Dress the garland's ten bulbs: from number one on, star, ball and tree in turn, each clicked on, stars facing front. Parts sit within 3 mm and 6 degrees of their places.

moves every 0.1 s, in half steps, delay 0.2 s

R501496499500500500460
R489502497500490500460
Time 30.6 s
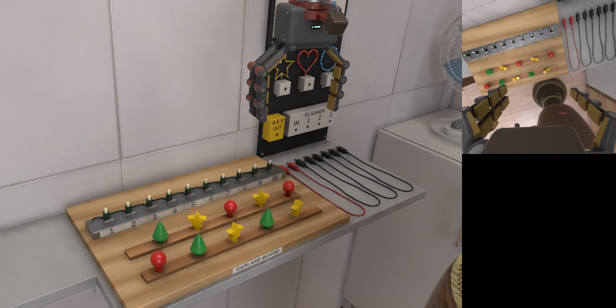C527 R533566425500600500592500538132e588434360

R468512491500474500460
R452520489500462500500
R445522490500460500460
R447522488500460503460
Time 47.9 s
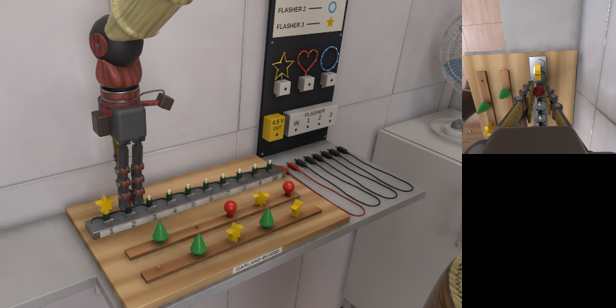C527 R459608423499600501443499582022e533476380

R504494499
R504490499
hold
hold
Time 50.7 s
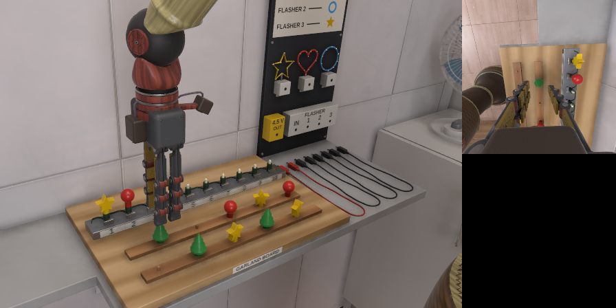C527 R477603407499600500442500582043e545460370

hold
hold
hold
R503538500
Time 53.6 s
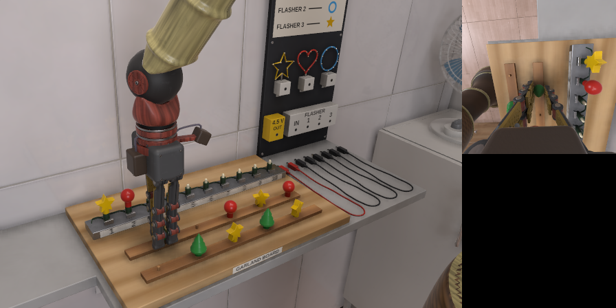C527 R477616407500600500443500582023e538468373

R500448503
R490426525
R486426550
R474434576
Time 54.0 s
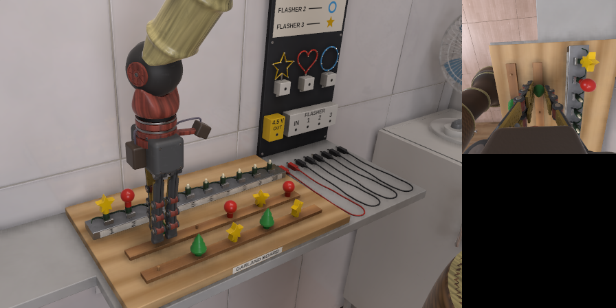C527 R476611407499600500443499582023e540465372

R468452587
R468470582
R475486565
R488500538
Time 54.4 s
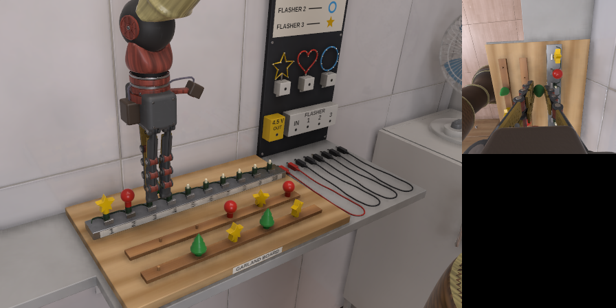C527 R472599421500600500443500582023e542464377

R499508511
hold
R503500497
hold
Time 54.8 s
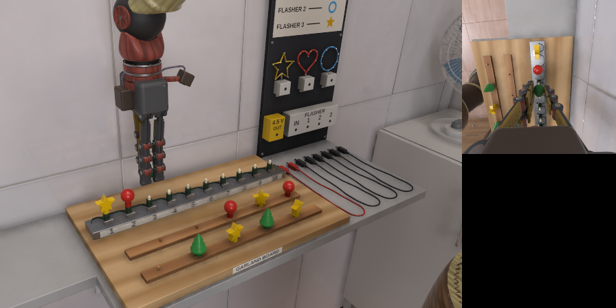C527 R468599430500600500443500582023e540469381

hold
hold
R504518499
R504538499
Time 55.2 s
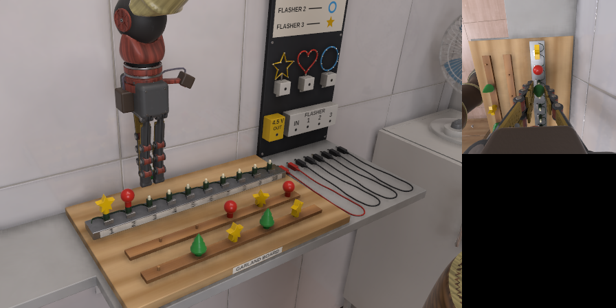C527 R468599430500600500443500582023e540469382

R504542499
R500524500
R503512497
R504508496
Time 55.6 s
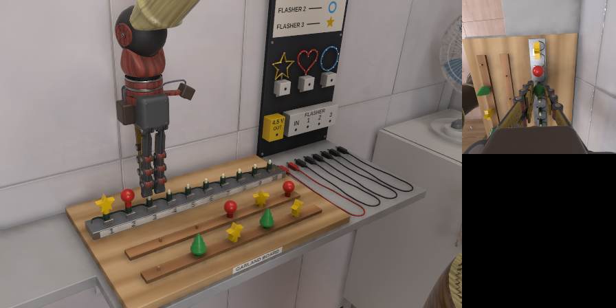C527 R468606430500600500443500582023e538472383

R503504497
R501500499
hold
hold
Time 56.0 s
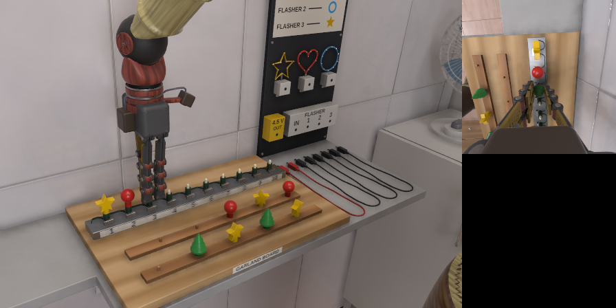C527 R468608430500600500443500582023e537473383

R503512500
R503528500
R501528499
R501524499
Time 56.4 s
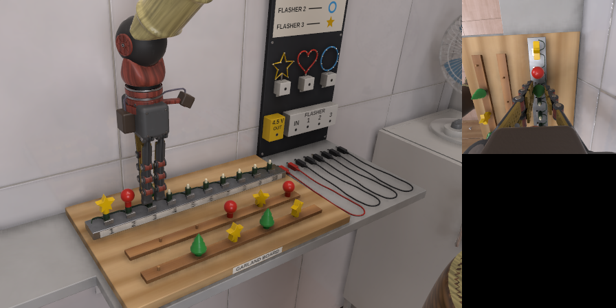C527 R468609430500600500443500582024e537474384

R501510499
R501494499
R501492499
R503490497
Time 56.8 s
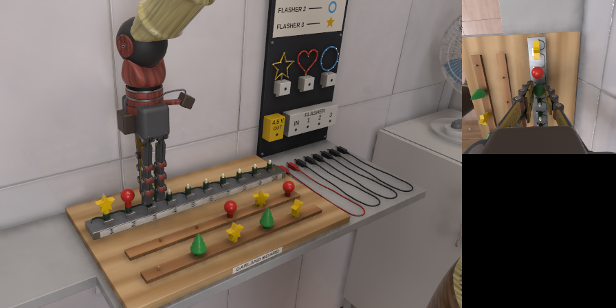C527 R468609430500600500443500582025e536475384

hold
hold
R501490499500498500517
hold
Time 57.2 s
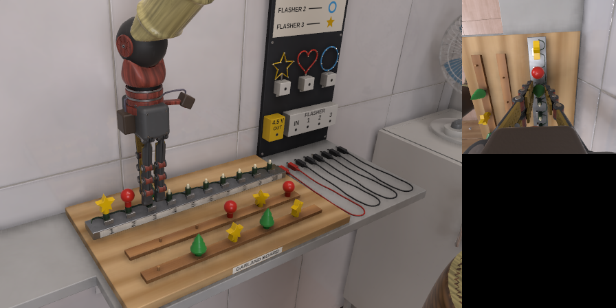C527 R468609430500600500443500582025e537474383

hold
R501490499501500501500
hold
hold
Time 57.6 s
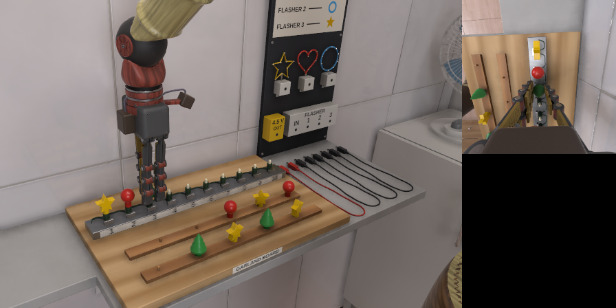C527 R468609430500600500442500582027e537474383

hold
hold
hold
hold
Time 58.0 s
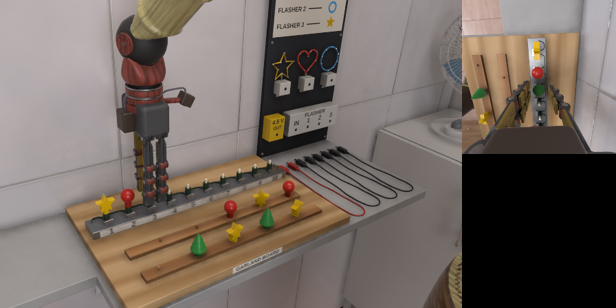C527 R468608430499600501442499582042e537473383

R504454499
R507418496
R535418485500498500500
R571458466499496499488
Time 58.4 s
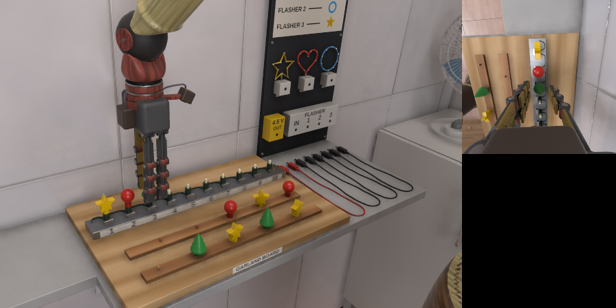C527 R468604430500600500442499582042e538472383

R590490457500496500500
R590498457500494500500
R590504457499494499500
R589506458499494499500
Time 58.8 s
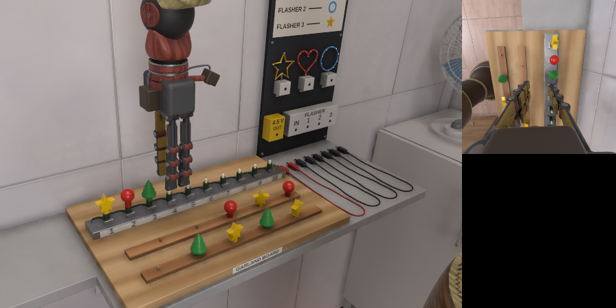C527 R481596423499600501440499580042e547460377

R589510458499496499500
R589512458499494499500
R579512462499494499500
R563510471
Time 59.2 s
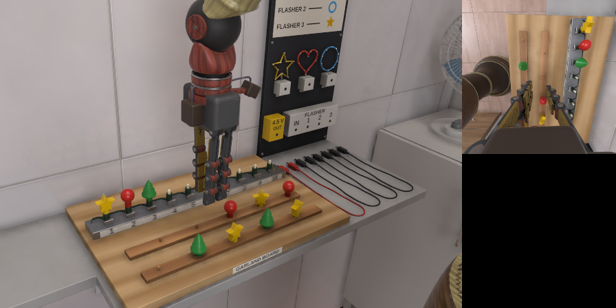C527 R499598415499600500437499578030e557453373

R536512484499498499500
R516514494
R503510497
R501502499
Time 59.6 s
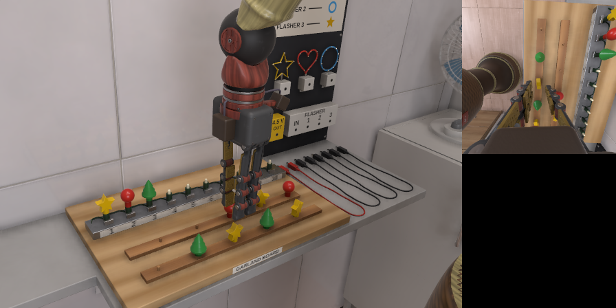C527 R509601410499600500435499576030e562450370

hold
hold
hold
R503532500
